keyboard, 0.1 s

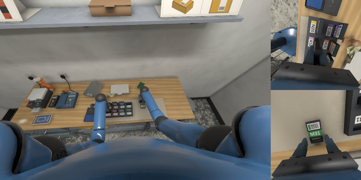R 78 885 419, 0 100 0, -100 0 -6, 59. L -275 818 307, -9 100 -1, -7 0 100, 18. Base. Camera 947, 0 84 54, 100 0 0

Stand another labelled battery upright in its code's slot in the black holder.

L> f6 x4
